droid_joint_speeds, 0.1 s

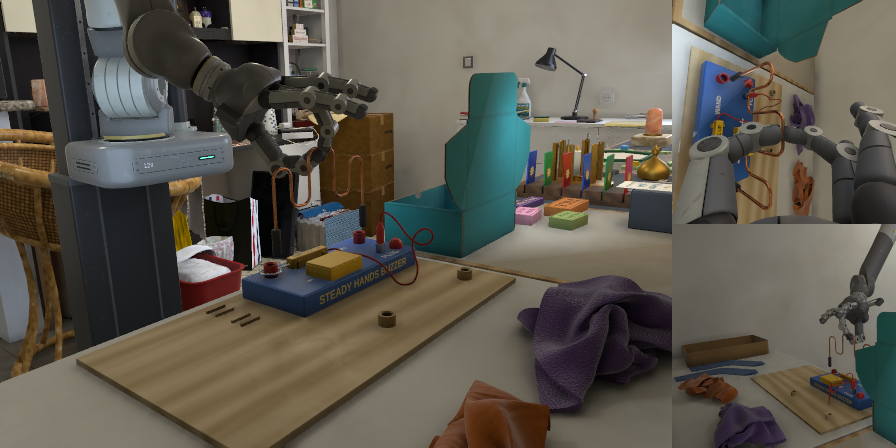R joints 47 15 32 136 82 45 -133, 578 41 999, 62 55 -56, 63 6 77, 0, tips 0 -14 157, 30 95 176, 0 8 159, -30 94 176. Torso joints 715. Base. Camera 1173 -512 1098, -70 67 -25, 69 72 -3

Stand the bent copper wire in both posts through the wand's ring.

[0.07, -0.09, -0.03, 0.11, -0.05, 0.10, -0.06, 1.00, 0.000, 0.000, 0.000, 0.000, 0.000, 0.000, 0.000, 0.000, 0.000, 0.000, 0.000, 0.000, 0.000, 0.000, 0.000, 0.00]
